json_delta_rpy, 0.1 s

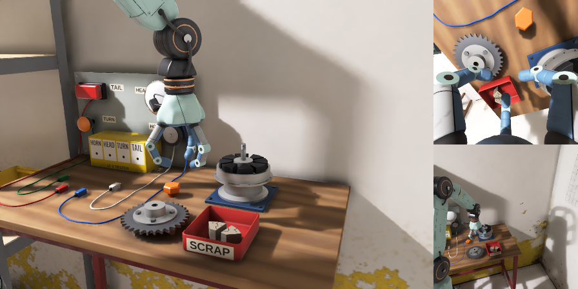R 385 -108 114, 1 0 -100, 84 -55 1, 49, tips 0 -32 133, 28 16 133, -28 16 134. Camera -100 -648 365, 71 65 -28, 67 -74 -1

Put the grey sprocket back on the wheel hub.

{"arm": {"position": {"x": -20.0, "y": 1.3, "z": -4.6}, "rotation": {"roll": -0.2, "pitch": -0.4, "yaw": 0.6}}}
